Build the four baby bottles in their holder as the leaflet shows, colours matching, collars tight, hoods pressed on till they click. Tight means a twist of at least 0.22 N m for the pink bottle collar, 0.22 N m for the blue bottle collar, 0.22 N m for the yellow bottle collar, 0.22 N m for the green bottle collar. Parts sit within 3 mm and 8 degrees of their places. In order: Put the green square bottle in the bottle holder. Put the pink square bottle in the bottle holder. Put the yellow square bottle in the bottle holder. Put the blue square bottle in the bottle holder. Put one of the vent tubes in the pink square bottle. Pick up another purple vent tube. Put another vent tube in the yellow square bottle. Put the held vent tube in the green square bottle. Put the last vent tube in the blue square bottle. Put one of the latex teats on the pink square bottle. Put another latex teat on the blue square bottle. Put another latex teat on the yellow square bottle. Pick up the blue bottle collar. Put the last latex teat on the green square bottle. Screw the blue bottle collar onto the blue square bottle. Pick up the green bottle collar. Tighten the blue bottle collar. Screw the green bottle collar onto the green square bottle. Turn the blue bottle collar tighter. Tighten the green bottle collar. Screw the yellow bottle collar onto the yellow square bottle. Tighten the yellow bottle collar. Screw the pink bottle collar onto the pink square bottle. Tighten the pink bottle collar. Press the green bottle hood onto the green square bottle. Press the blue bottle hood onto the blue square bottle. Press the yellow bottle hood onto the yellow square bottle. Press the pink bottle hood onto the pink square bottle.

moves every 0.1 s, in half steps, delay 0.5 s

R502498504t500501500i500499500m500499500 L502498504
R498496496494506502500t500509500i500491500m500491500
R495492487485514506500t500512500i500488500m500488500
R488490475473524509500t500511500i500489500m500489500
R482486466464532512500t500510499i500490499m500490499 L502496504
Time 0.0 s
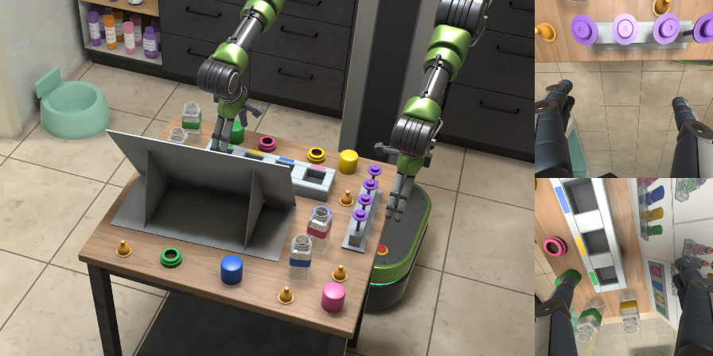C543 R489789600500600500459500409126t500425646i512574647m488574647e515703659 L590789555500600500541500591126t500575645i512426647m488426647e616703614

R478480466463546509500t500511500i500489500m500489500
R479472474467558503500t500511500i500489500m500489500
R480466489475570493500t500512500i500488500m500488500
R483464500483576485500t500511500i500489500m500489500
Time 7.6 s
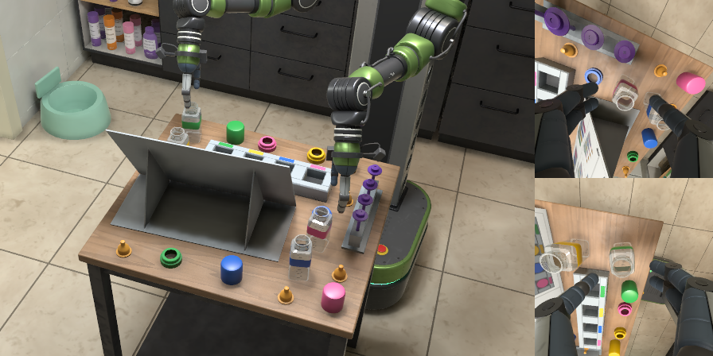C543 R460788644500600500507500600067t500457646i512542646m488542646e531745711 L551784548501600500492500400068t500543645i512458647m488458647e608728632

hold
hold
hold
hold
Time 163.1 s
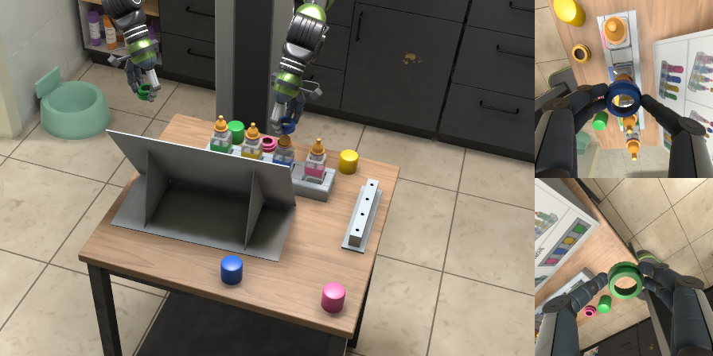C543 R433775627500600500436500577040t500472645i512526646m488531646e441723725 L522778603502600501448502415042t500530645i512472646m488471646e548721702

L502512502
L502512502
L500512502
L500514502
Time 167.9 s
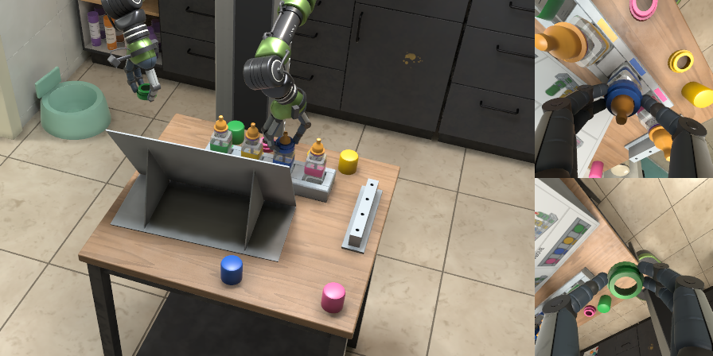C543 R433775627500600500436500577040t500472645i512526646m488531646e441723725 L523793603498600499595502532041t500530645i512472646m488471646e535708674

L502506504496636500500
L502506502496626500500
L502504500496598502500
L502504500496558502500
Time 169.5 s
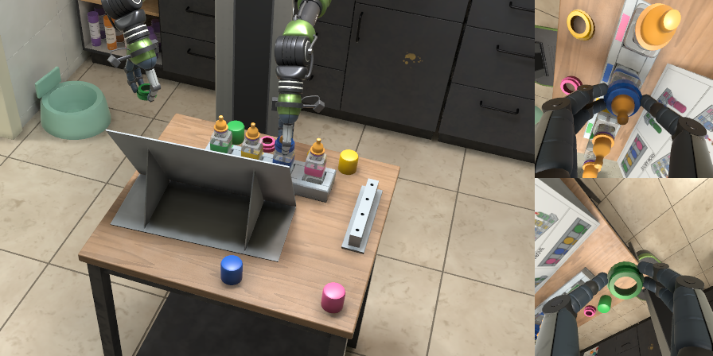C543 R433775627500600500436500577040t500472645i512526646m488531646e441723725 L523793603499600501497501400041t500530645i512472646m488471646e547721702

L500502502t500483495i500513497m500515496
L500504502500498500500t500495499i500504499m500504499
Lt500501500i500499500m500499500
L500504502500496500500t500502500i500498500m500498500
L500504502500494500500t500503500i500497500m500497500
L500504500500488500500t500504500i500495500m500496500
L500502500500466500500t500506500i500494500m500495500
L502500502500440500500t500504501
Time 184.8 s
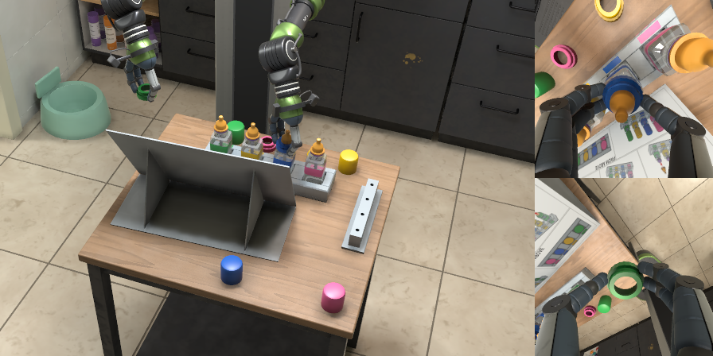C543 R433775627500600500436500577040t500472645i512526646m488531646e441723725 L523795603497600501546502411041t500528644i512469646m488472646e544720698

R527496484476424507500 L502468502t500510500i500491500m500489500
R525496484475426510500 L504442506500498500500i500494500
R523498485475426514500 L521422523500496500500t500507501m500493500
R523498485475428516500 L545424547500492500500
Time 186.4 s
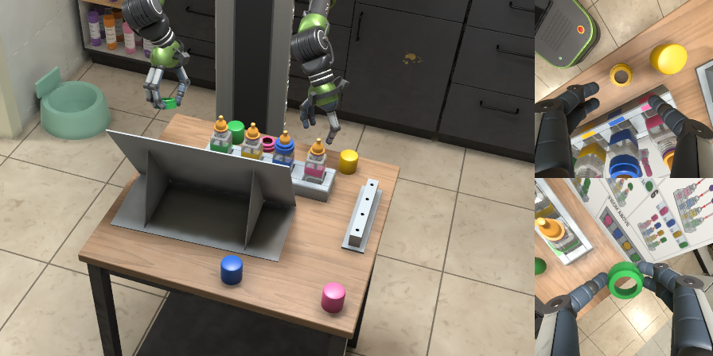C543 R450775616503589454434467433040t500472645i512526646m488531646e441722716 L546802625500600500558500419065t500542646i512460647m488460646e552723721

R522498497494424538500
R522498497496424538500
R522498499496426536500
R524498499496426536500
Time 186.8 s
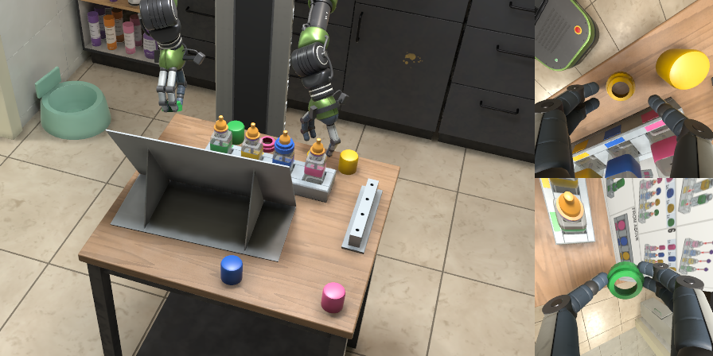C543 R454775614506587452478454414040t500472645i512526646m488531646e443721713 L547811625500600500558500419065t500542646i512460647m488460646e552723719

R524498499496424536500
R522496501498424536500
R520496503500424536500
R520496505504426536500
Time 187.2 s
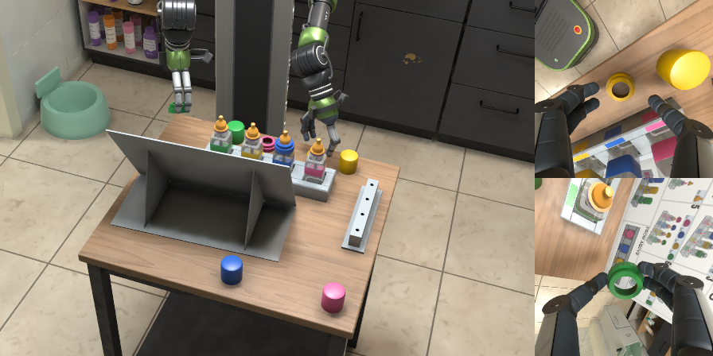C543 R458775613508587452529452417040t500472645i512526646m488531646e445721711 L547811625500600500558500419065t500542646i512460647m488460646e552723719

R520496505506426534500
R520496505510426533500
R520498507512426531500
R520498507512426529500
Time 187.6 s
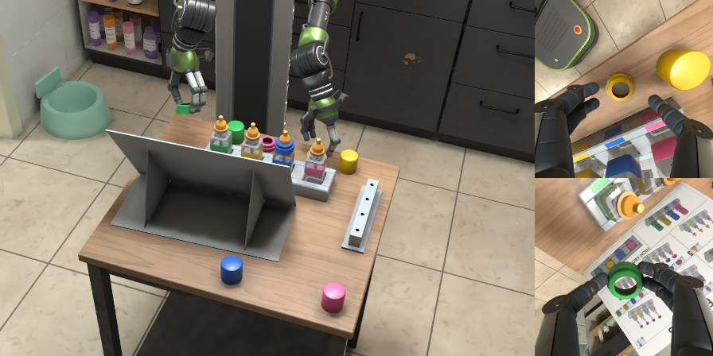C543 R462775613511589455571462441040t500472645i512526646m488531646e448721712 L547811625500600500558500419065t500542646i512460647m488460646e552723719

R518498507514426527500
R519498509514426525500
R519498509515426523500
R519500509517426521500
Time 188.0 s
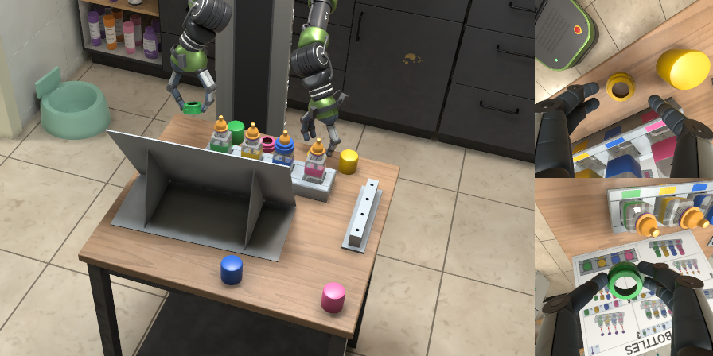C543 R465775614510593464596481479040t500472645i512526646m488531646e449721712 L547811625500600500558500419065t500542646i512460647m488460646e552723719

R520500507517426519500
R520502507517424517500t500522494m500475491
R522502507517422515500
R522502507517422513500
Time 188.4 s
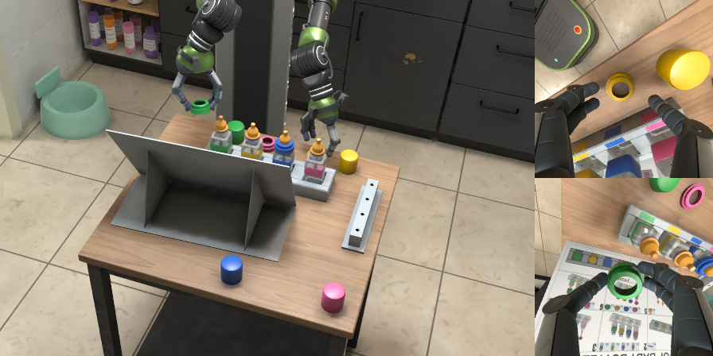C543 R469775615508597477598497522040t500472645i512526646m488531646e450721712 L547811625500600500558500419065t500542646i512460647m488460646e552723719

R524502505515420509500
R524502503512420507500
R526504500508420506500
R526506498506426504500
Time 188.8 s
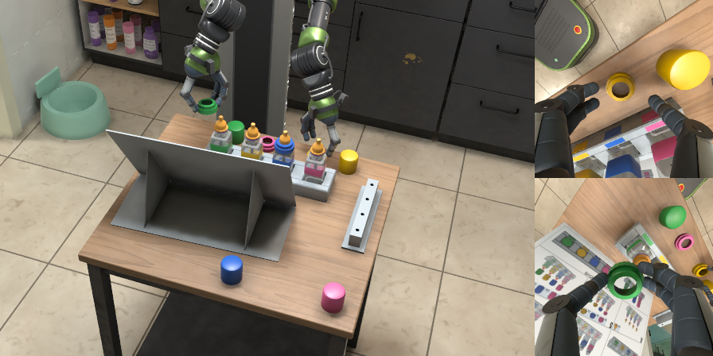C543 R472775616505599490578502563040t500471645i512526646m488530646e451721713 L547811625500600500558500419065t500542646i512460647m488460646e552723719

R522512499504438502500
R516516499502454500500
R508514502500474500500
hold
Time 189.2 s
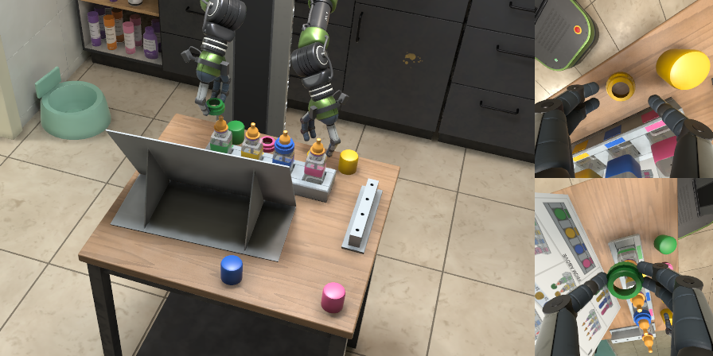C543 R477776617500600501540499592040t500471645i512525646m488530645e451721713 L547811625500600500558500419065t500542646i512460647m488460646e552723719

R500502502
hold
hold
hold
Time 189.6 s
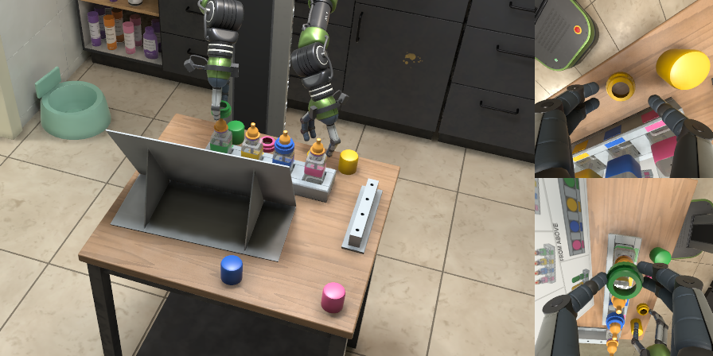C543 R480778616498600503506497600040t500471645i512525646m488530645e451721712 L547811625500600500558500419065t500542646i512460647m488460646e552723719

hold
R498498504500498500500
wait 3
R498500502
R498504502 L498502502
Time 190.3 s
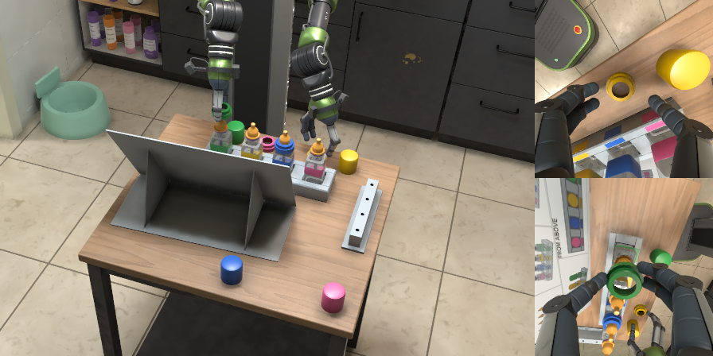C543 R481779616498600503503497600040t500471645i512525646m488530645e450721713 L547811625500600500558500419065t500542646i512460647m488460646e552723719

R498508502 L498506502
R498512502498500502500 L498508502
R498512502496500502500 L498508502
R498514504 L498508504
R498514504 L498508504500498500500
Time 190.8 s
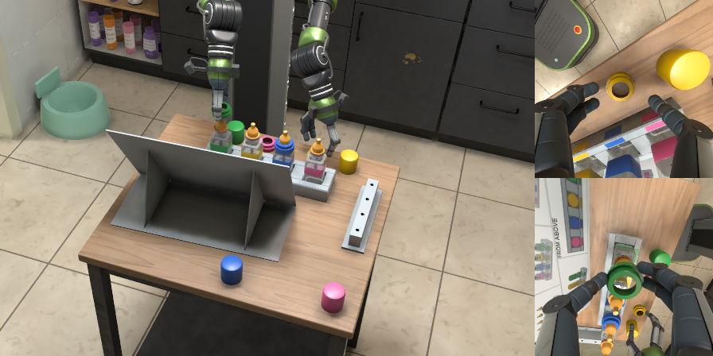C543 R480779616498600503502497600040t500471645i512525646m488530645e450721713 L547811625500600500558500419065t500542646i512460647m488460646e552723719

R498514504498500500500 L498508502
R498512502 L498508502
R500512502 L498508502
R500512502 L498508502
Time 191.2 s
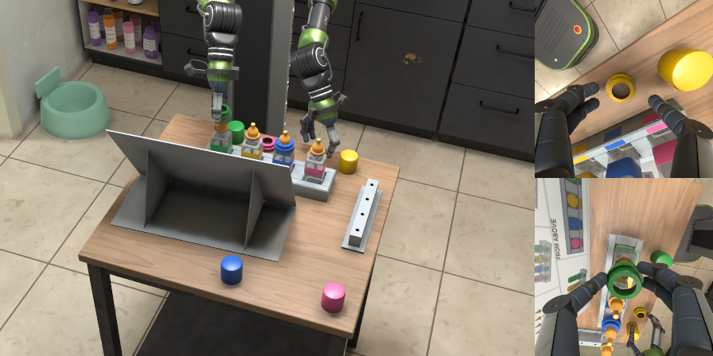C543 R480781616497600502502498600040t500471645i512525646m488530645e450721713 L547813625500600500558500419065t500542646i512460647m488460646e552723718

R500512502 L498508502
R500512500 L500508502
R500512500 L500508502
R498514502 L500508502
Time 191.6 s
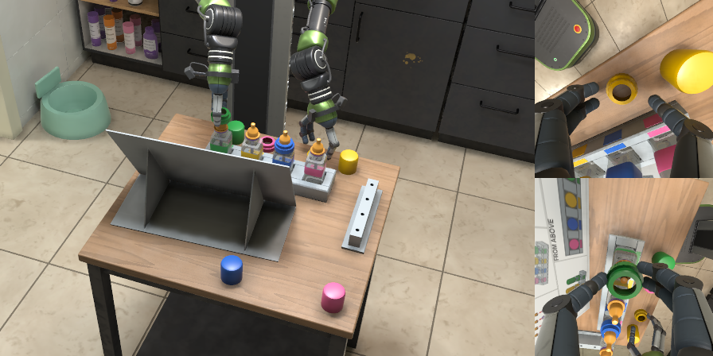C543 R480783617497600501502499600040t500471645i512525646m488530645e450721714 L547814626500600500559500419065t500542646i512460647m488460646e551723717

R498514502 L500508502
R498514502 L500508502
R500512502 L500508502
R500512502t500524492m500477492 L500508502
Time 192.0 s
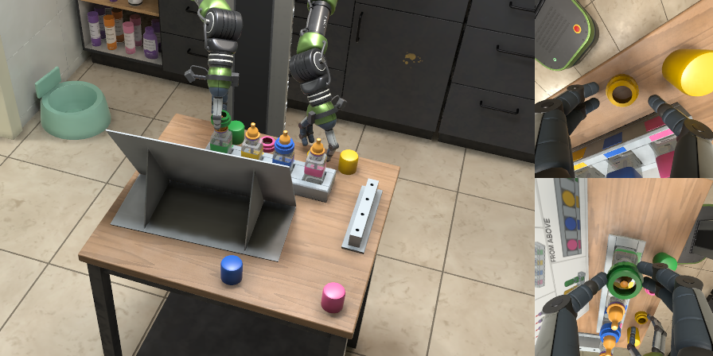C543 R480786617497600501502499600040t500471645i512525646m488530645e450721714 L547816626500600500559500419065t500542646i512460647m488460646e551723717

R500512502 L498508502
R500514502 L498508502
R500514502 L498508502
R500514502 L500508502
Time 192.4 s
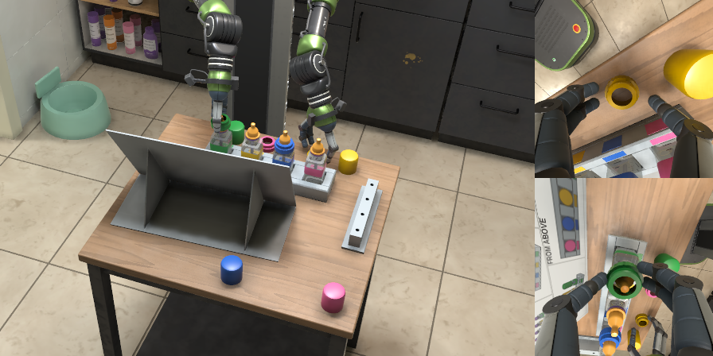C543 R480788616497600501502499600040t500471645i512525646m488530645e450721713 L547818626500600500559500419065t500542646i512460647m488460646e551723716

R498512502 L500508502
R498510502 L500506502
hold
hold
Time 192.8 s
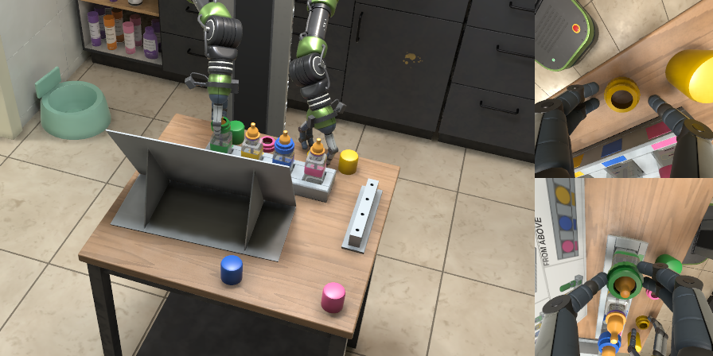C543 R480791616497600501502499600040t500471645i512525646m488530645e450721713 L547819626500600500559500419065t500542646i512460647m488460646e551723715

hold
hold
hold
L498500500
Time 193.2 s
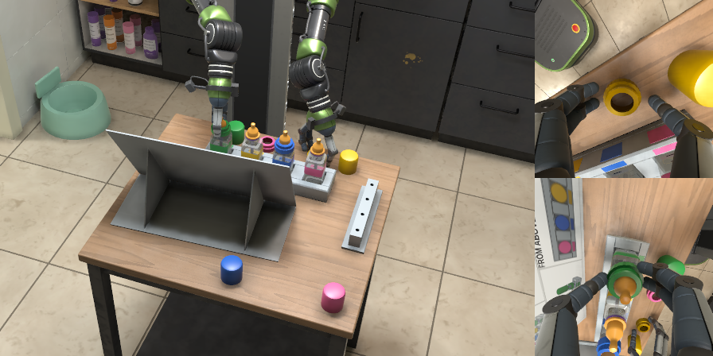C543 R480793616497600501502499600039t500471645i512525646m488530645e451721712 L547821626500600500559500419065t500542646i512460647m488460646e551723714

hold
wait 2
R498504504500522500500
R498504506500550500500
R501504510500586500500
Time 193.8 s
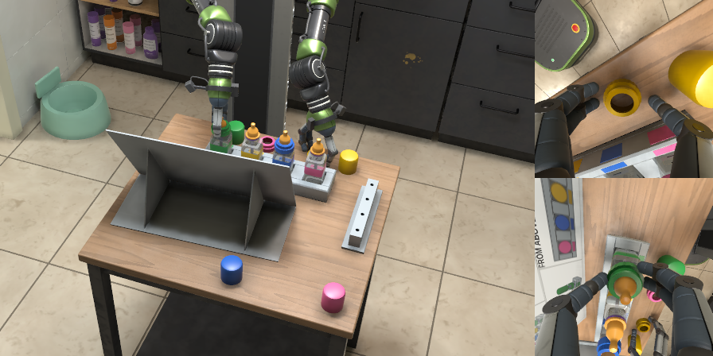C543 R480793616497600501502499600039t500471645i512525646m488530645e451721712 L547821626500600500559500419065t500542646i512460647m488460646e551723714

R501504510500616502500
R503504510500634502500
R505504510500642502500
R504504508500642502500
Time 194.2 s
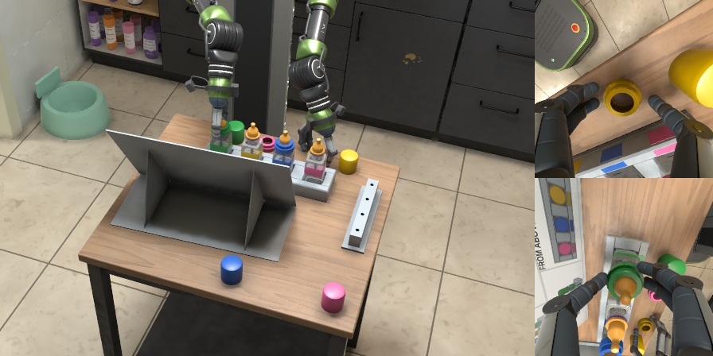C543 R480793616497600501509499600039t500471645i512525646m488530645e451721712 L546821626500600500559500419065t500542646i512460647m488460646e551723714

R506504508502644500500
R506504506502644500500
R506504504502644500500
R506504502504642500500
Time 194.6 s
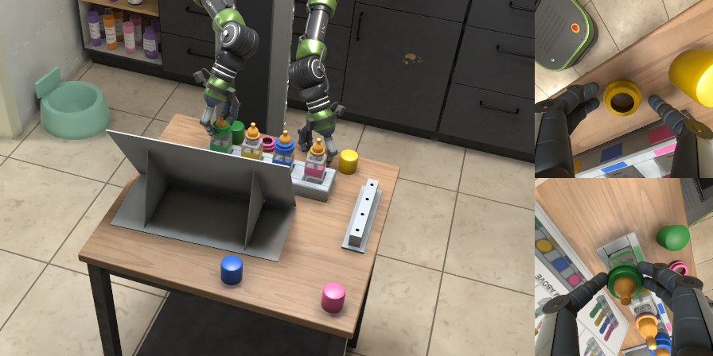C543 R481793618499600503569499573039t500471645i512525646m488530645e455718706 L546821626500600500559500419065t500542646i512460647m488460646e551723714

R506504500504642500500
R504504498504642500500
R504504498502644500500
R502504496502644498500
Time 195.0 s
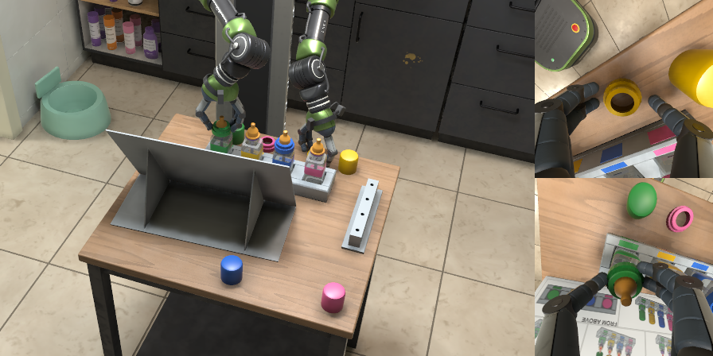C543 R482793618502600502600498496039t500471645i512525646m488530645e462712693 L546821626500600500559500419065t500542646i512460647m488460646e551723714

R500504496502644498500
R498504496502644498500
R496504496500644498500
R494504496500644498500
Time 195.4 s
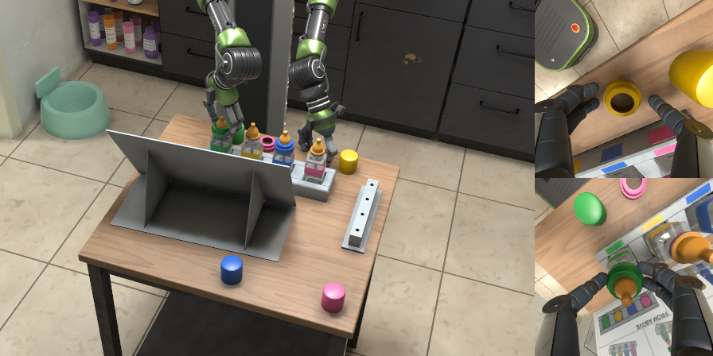C543 R483793618503600501564498423039t500471645i512525646m488530645e464703679 L546821626500600500559500419065t500542646i512460647m488460646e551723714

R494504496500644498500
R492504496500644498500
R490504499500644498500
R490504501498642498500
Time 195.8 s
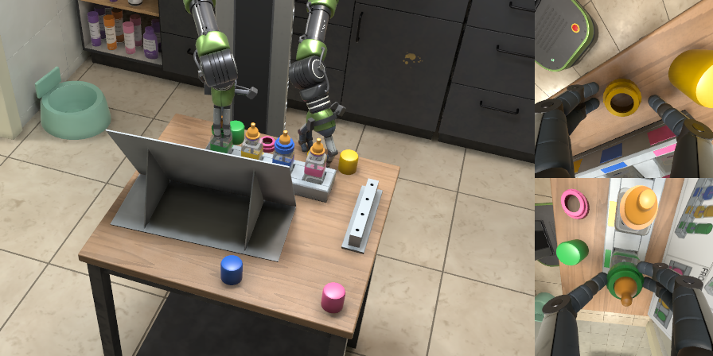C543 R484793616503600498484498401039t500471645i512525646m488530645e459702676 L547821626500600500559500419065t500542646i512460647m488460646e551723714

R490504503498642498500
R490504505498644498500
R490504507498642498500
R490504507498634498500
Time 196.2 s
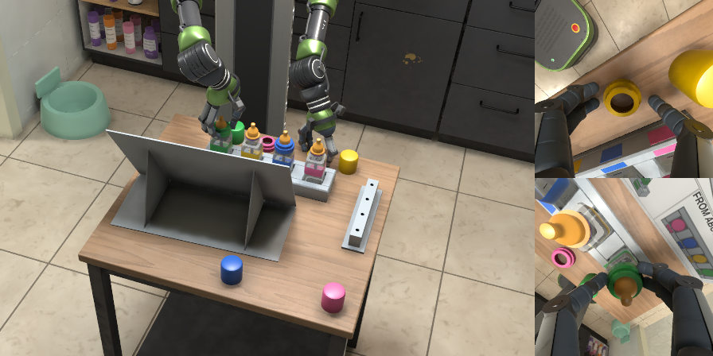C543 R483793615500600497415498447039t500471645i512525646m488530645e452711687 L547821626500600500559500419065t500542646i512460647m488460646e551723714

R492504508498624500500
R494504506496598500500
R498504504496558500500
hold
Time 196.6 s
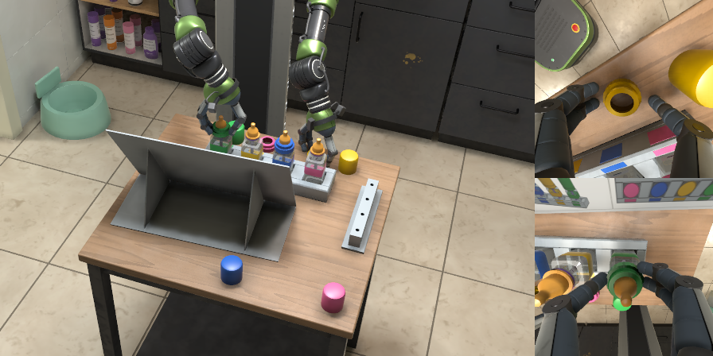C543 R482794615497600498404498529039t500471645i512525646m488530645e449718702 L547821626500600500559500419065t500542646i512460647m488460646e551723714

hold
hold
hold
R500498502
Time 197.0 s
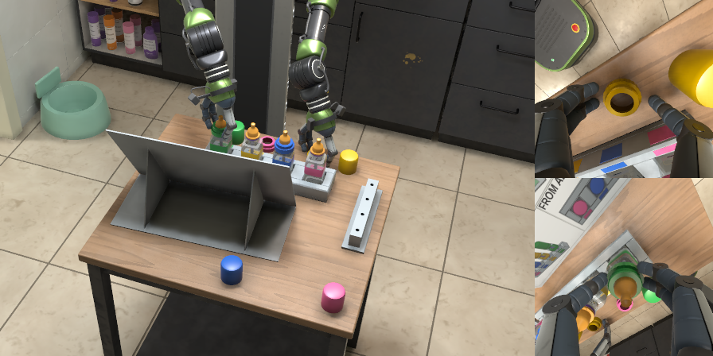C543 R480794615497600499444499583039t500471645i512525646m488530645e449721712 L546821626500600500559500419065t500542646i512460647m488460646e551723714

hold
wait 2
R498502502t500514496i500492498m500486497
R498504504500498500500t500502500i500499500m500497500
Rt500499500i500501500m500501500
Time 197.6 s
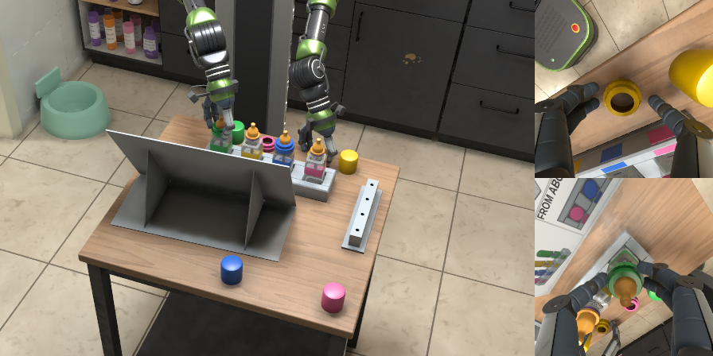C543 R481794615497600499449499586039t500471645i512525646m488530645e449721713 L546821626500600500559500419065t500542646i512460647m488460646e551723714

R498504504500496500500t500498500i500502500m500502500
R498504504500494500500t500497500i500503500m500503500
R500502504500488500500t500494500i500509500m500506500
R504500504500466500500t500494500
R506498506500440500500m500503501
R506498508500408500500m500500501
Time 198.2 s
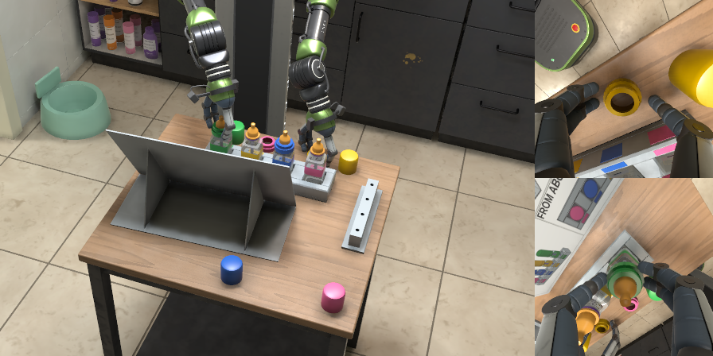C543 R481794615496600498448499586042t500470645i512527646m488531646e449721713 L546821626500600500559500419065t500542646i512460647m488460646e551723714

R506498508500384500500
R504498506500368500500
R504496502500360498500
R502496502502358498500
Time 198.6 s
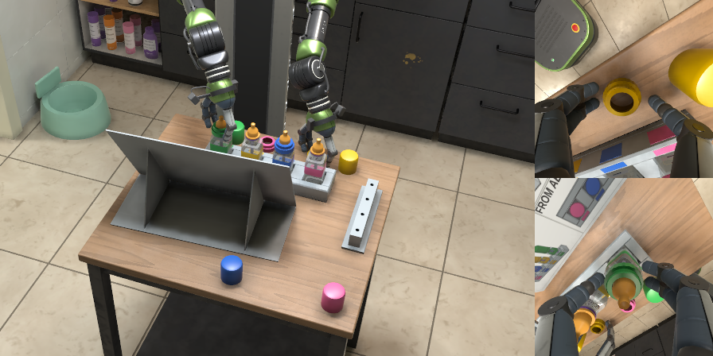C543 R481794616496600499441499581053t500464645i512533646m488536645e449721712 L546821626500600500559500419065t500542646i512460647m488460646e551723714

R500496502502358498500
R498496504502358500500
R498496504502358500500
R498496504504356500500
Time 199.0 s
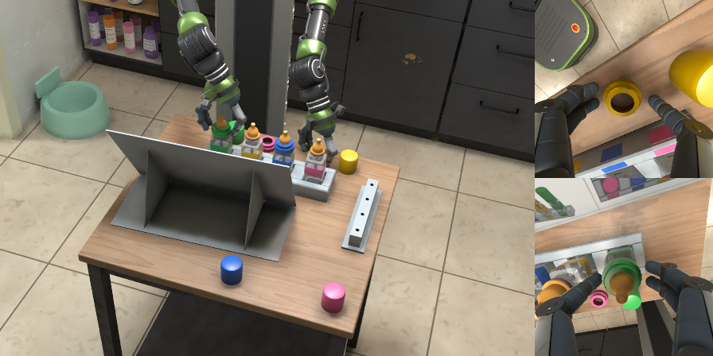C543 R482795617497600497405498532057t500462645i512536646m488537646e448719707 L546821626500600500559500419065t500542646i512460647m488460646e551723714

R498496502504356502500
R498496502502356502500
R498496502502358504500
R498496504500358504500
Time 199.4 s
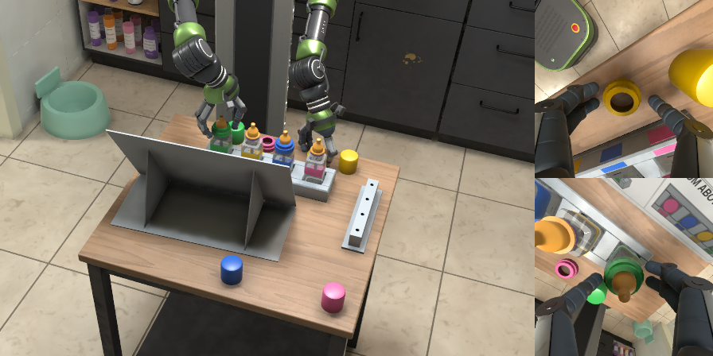C543 R482794617501600495414498450057t500462645i512536646m488536646e450714693 L546821626500600500559500419065t500542646i512460647m488460646e551723714

R496496502500356504500
R496498502500356502500
R496498500500356502500
R498498502498356504500
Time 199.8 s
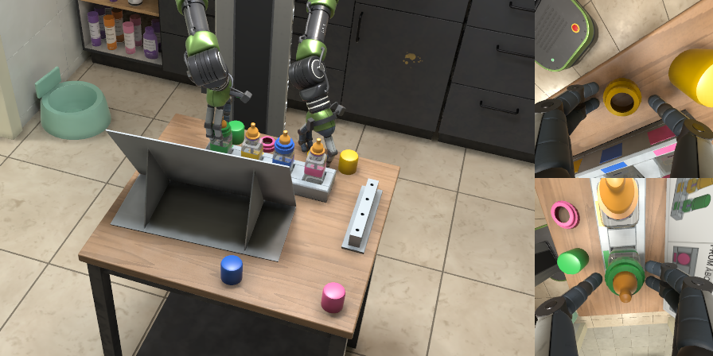C543 R482794617504600497482498402057t500462645i512536646m488536646e456705679 L546821626500600500559500419065t500542646i512460647m488460646e551723714

R498498500498356504500
R498496500498356504500
R498496500498356502500
R498498500496358502500
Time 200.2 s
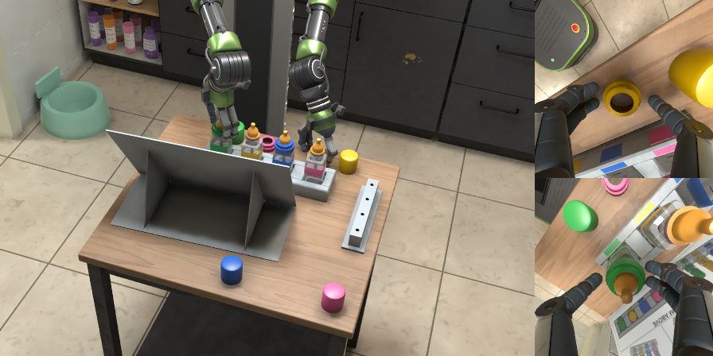C543 R482794617505600501562498421057t500462645i512536646m488536646e463702677 L547821626500600500559500419065t500542646i512460647m488460646e551723714

R498498500496358500500
R498498500496356500500
R500498500496356500500
R500498500496364498500
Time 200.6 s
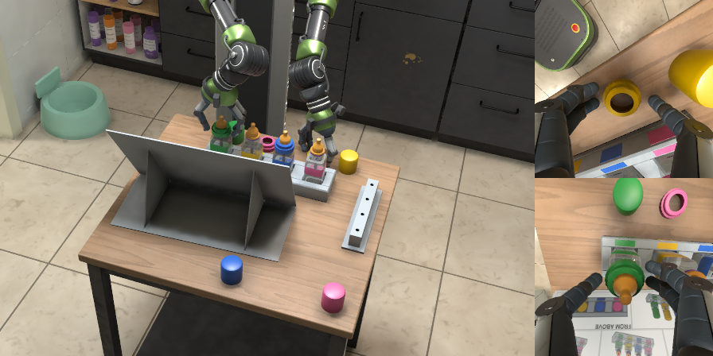C543 R482794617502600505600498495057t500462645i512536646m488536646e464709687 L547821626500600500559500419065t500542646i512460647m488460646e551723714

R500498500496372498500
R500496498494400498500
R500496496494440498500
hold
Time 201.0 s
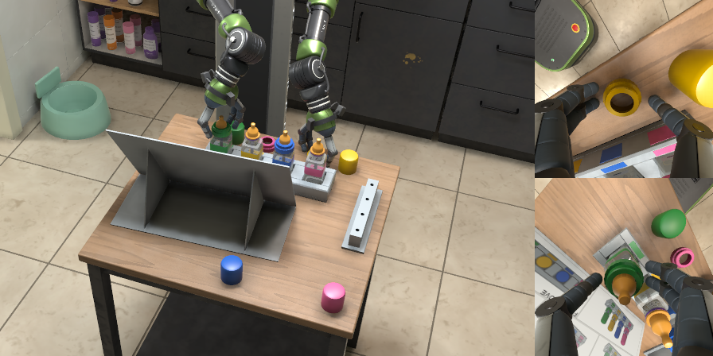C543 R482794617498600505569497572057t500462645i512536646m488536646e458717702 L547821626500600500559500419065t500542646i512460647m488460646e551723714

hold
hold
hold
Rt500505500i500495500m500495500
